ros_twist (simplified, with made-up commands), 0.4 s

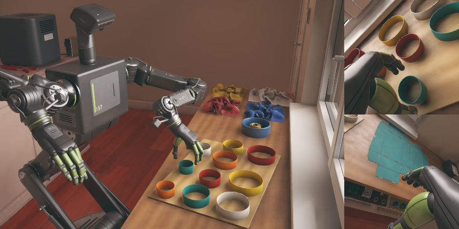R 300 -412 235, 0 0 -100, 100 0 0, 96, tips 15 -12 123, 21 106 124, 4 106 125, -13 107 122, -28 104 102. L 417 71 65, 0 -1 -100, -99 -11 0, 73, tips 15 -2 125, 24 -91 125, 6 -91 125, -10 -40 66, -21 -39 60. Base. Camera 949 -957 728, -46 80 -38, 87 50 -1

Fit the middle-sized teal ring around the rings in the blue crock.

right_twist: {linear: {x: 0.000, y: 0.000, z: 0.000}, angular: {x: 0.00, y: 0.00, z: 0.00}}
right_gripper: {position: 0.096}
right_thumb: {thumb_x: 0.000, thumb_y: 0.000, thumb_z: 0.000}
right_index: {index_x: 0.000, index_y: 0.000, index_z: 0.000}
right_middle: {middle_x: 0.000, middle_y: 0.000, middle_z: 0.000}
right_ring: {ring_x: 0.000, ring_y: 0.000, ring_z: 0.000}
right_little: {little_x: 0.000, little_y: 0.000, little_z: 0.000}
left_twist: {linear: {x: 0.000, y: 0.000, z: -0.052}, angular: {x: 0.00, y: 0.00, z: 0.00}}
left_gripper: {position: 0.074}
left_thumb: {thumb_x: 0.000, thumb_y: 0.000, thumb_z: 0.000}
left_index: {index_x: 0.000, index_y: 0.000, index_z: 0.000}
left_middle: {middle_x: 0.000, middle_y: 0.000, middle_z: 0.000}
left_ring: {ring_x: 0.000, ring_y: 0.000, ring_z: 0.000}
left_little: {little_x: 0.000, little_y: 0.000, little_z: 0.000}
cmd_vel: {linear: {x: 0.000, y: 0.000}, angular: {z: 0.000}}
